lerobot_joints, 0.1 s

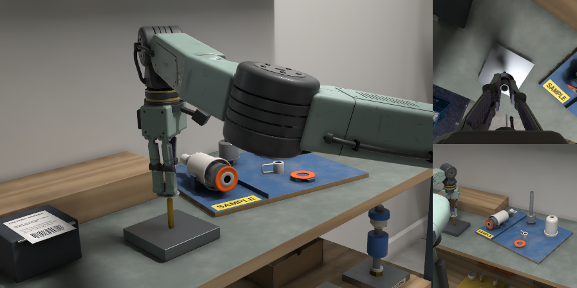R joints -50 103 83 89 78 97 130, 771 44 114, 1 1 -100, 17 -99 -1, 15. Torso joints 588. Camera 248 769 421, 48 -84 -26, -87 -49 -4
{"j1.pos": -50.3, "j2.pos": 102.5, "j3.pos": 83.0, "j4.pos": 89.4, "j5.pos": 78.1, "j6.pos": 97.1, "j7.pos": 129.8, "grip.pos": 12, "t1.pos": 587.9}

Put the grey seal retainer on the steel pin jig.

{"j1.pos": -50.9, "j2.pos": 101.0, "j3.pos": 84.0, "j4.pos": 90.7, "j5.pos": 79.1, "j6.pos": 95.7, "j7.pos": 129.4, "grip.pos": 0, "t1.pos": 587.9}
